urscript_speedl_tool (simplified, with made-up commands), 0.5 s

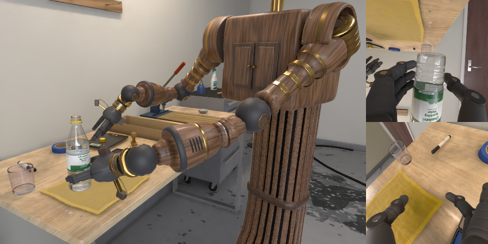R -370 354 1066, -60 74 -31, -26 18 95, 75, tips 0 -48 145, 23 102 129, 0 45 146, -23 103 129. L -284 341 692, -81 38 45, -49 0 -87, 54, tips 0 41 145, 23 -29 147, 0 -30 146, -23 -31 146. Camera 499, 0 26 97, 100 -1 0

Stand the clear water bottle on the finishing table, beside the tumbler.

right: speedl(in_tool([0.056, -0.212, -0.063, 0.37, 0.17, -0.19]), a=5)
right: rq_move(100)
right: set_thumb([0.000, 0.000, 0.000])
right: set_index([0.000, 0.000, 0.000])
right: set_middle([0.000, 0.000, 0.000])
right: set_ring([0.000, 0.000, 0.000])
left: speedl(in_tool([0.000, 0.000, 0.000, 0.00, 0.00, 0.00]), a=5)
left: rq_move(177)
left: set_thumb([0.000, 0.000, 0.000])
left: set_index([0.000, 0.000, 0.000])
left: set_middle([0.000, 0.000, 0.000])
left: set_ring([0.000, 0.000, 0.000])
